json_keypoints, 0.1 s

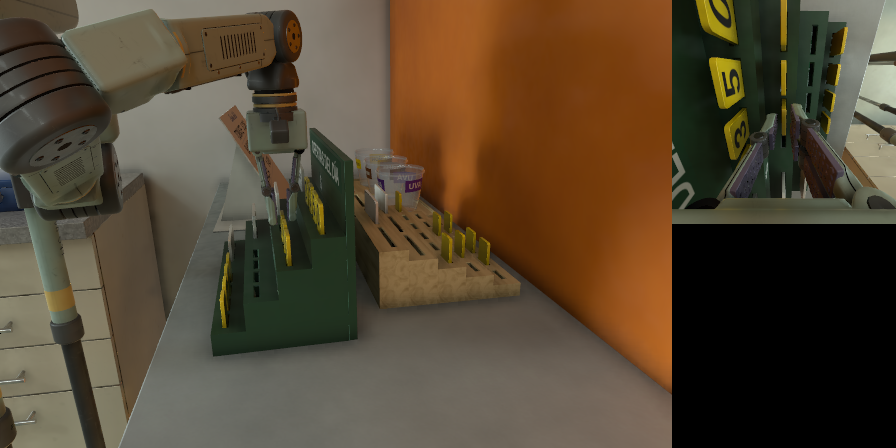R 519 -30 157, -1 0 -100, -100 -2 1, 16. Base. Camera 504 -763 359, 13 95 -30, 99 -14 -4
{"arm": {"points": [520.1, -30.2, 277.0, 537.3, -29.3, 156.9, 501.3, -30.0, 157.1]}, "base": [0.0, 0.0, 0.000]}

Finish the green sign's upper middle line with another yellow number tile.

{"arm": {"points": [520.1, -30.1, 291.2, 537.3, -29.3, 171.1, 501.3, -30.0, 171.3]}, "base": [-0.1, 0.1, 0.000]}
